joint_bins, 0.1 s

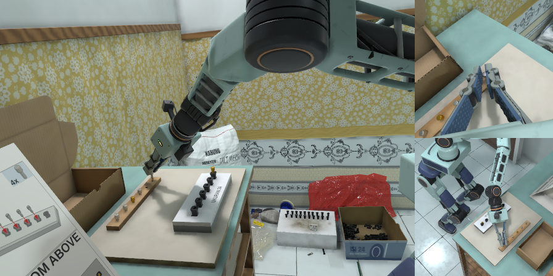R joints 158 -69 112 106 127 30 110, 619 -350 66, 54 -54 -65, -71 -71 -1, 9. Torso joints 282. Base. Camera 456 513 396, 1 -96 -29, -99 2 -11

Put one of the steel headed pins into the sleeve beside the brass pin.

122 133 123 138 128 133 123 0 128 128 128 128
